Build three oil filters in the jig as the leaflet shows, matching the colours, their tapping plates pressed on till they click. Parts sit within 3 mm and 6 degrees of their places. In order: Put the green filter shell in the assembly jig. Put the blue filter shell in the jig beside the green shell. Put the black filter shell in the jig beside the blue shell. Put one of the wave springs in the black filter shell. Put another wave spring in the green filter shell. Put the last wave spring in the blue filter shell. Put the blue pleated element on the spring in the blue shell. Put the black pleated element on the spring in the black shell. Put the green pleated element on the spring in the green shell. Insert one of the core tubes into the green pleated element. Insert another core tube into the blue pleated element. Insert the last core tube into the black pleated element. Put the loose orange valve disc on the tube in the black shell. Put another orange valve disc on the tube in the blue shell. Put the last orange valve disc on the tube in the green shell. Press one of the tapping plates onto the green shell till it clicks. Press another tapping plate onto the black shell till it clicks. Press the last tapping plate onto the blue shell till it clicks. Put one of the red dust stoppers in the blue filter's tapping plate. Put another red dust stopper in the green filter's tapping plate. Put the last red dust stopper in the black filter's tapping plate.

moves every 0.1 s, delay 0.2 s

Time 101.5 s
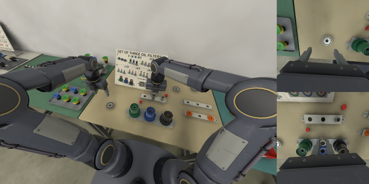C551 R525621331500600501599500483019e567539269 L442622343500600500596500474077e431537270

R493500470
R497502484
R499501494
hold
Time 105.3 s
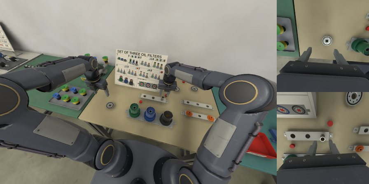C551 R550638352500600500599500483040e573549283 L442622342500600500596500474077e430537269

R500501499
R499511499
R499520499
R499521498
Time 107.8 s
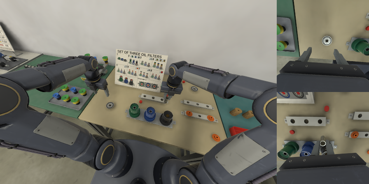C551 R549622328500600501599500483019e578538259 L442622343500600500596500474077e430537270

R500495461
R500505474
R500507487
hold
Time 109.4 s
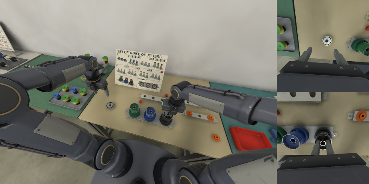C551 R548637311500600500599500483019e579537252 L442622343500600500596500474077e431537270

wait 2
R500499499500500500510
R500499499500500500507
hold
R500500499
hold
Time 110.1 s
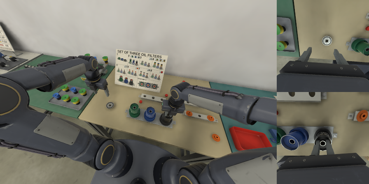C551 R548637311500600500599500483019e579537252 L442622343500600500596500474077e431537270

hold
R501493499
R501482498
R509473495
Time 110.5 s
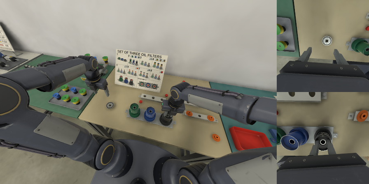C551 R548636311500600500599500483026e579537252 L442622343500600500596500474077e431537270

R523470490
R537477485500500500504
R545492482
R548505481500500500507
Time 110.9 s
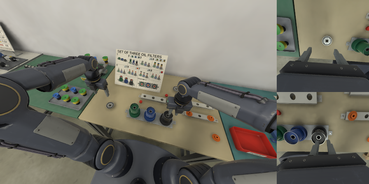C551 R557625308500600500599500483026e582536240 L442622343500600500596500474077e431537270

R547511481
R548513480
R547514481
R548515480500500499504
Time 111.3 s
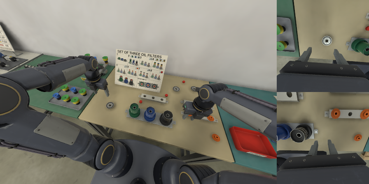C551 R577629300499600501599501483033e584537229 L442622343500600500596500474077e430537270

R548515480
R548514480500500500503
R547514482
R547515482
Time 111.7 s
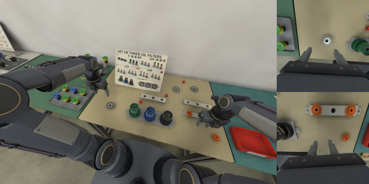C551 R597635292499600500599501484040e583537226 L442622343500600500596500474077e430537270

R546517482
R540518484
R529518487
R517513492
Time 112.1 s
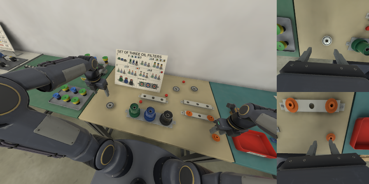C551 R616643284499600500599501483040e584537231 L442622343500600500596500474077e430537270

R508506496
R502500499500501499500
hold
hold
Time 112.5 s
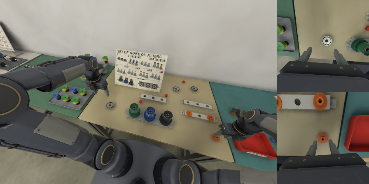C551 R621646282500600500598500483040e586537234 L442622343500600500596500474077e430537270

R499500500
R499506500
R498517500
R498521499
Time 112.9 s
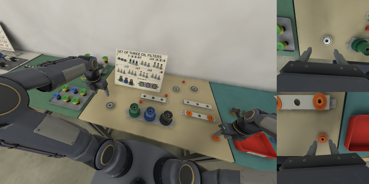C551 R621647283500600500598500483040e586538234 L442622343500600500596500474077e430537270

R499518499
R500510499
R500504499
hold
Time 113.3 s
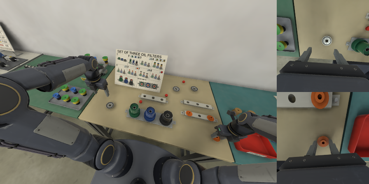C551 R620655283500600500598500483040e588539240 L442622343500600500596500474077e430537270

hold
R500499499500499500473
hold
R500499499500500500500
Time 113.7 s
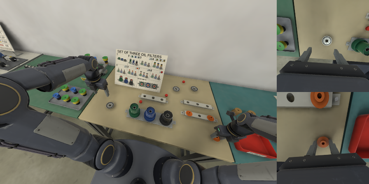C551 R620655283500600500599500483040e589539240 L442622343500600500596500474077e430537270

hold
hold
hold
R497493500
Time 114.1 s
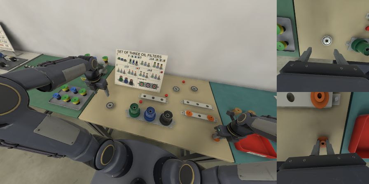C551 R620655283500600500599500483020e589539240 L442622343500600500596500474077e430537270

R494481502500500500493
R483471506
R469468511
R457469516
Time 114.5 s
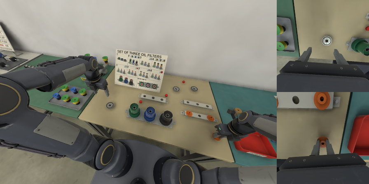C551 R615646285500600500599500483020e586537234 L442622343500600500596500474077e430537270

R451475518
R448480519
R447483519
R448484519
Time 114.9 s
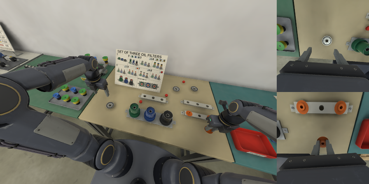C551 R598637292501600500599499483020e583537227 L442622343500600500596500474077e430537270

R447484520
R447484520
R447484520
R448484520
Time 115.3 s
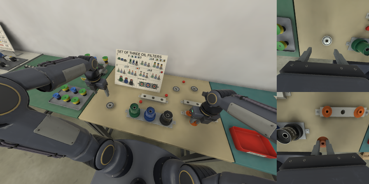C551 R573630301501600500599499483020e584537231 L442622343500600500596500474077e430537270

R446485520
R452489517
R462495514
R475499509
